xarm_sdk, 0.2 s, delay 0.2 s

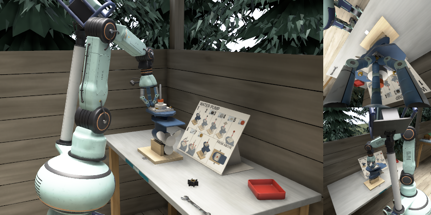R 305 135 998, 8 -9 -99, 98 17 7, 6, tips 0 -13 147, 6 7 145, -10 2 144. Base. Camera -430 -1376 1313, 46 87 -20, 88 -47 0
arm.set_servo_cartesian([305.2, 134.6, 998.2, 176.2, 5.8, 99.7])
arm.set_gripper_position(33)
arm.move_thumb(0.0, -12.9, 146.7)
arm.move_index(5.9, 7.0, 144.6)
arm.move_middle(-10.1, 1.7, 144.2)
base.move(0.0, 0.0, 0.0)

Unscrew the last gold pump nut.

arm.set_servo_cartesian([306.0, 133.0, 995.4, 182.6, 6.5, 152.3])
arm.set_gripper_position(0)
arm.move_thumb(0.0, -5.9, 143.7)
arm.move_index(3.8, 2.4, 143.4)
arm.move_middle(-9.2, 0.7, 144.2)
base.move(0.1, 0.0, 0.0)
